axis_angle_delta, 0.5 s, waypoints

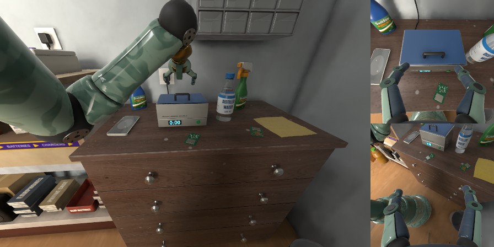R 341 -59 247, 12 76 -64, 98 -19 -4, 83, tips 0 -50 96, 0 49 97. L 392 331 176, 55 50 -67, 66 -75 -2, 65, tips 0 38 96, 0 -38 97. Camera 103 60 244, 67 58 -47, 66 -76 0

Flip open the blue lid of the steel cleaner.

right position: 0.0 0.0 0.0; rotation: 0.30 -0.95 0.12 0.1
left position: 0.7 -0.2 -0.9; rotation: -0.26 -0.03 0.97 3.6; thumb: 0.0 0.0 0.0; index: 0.0 0.0 0.0
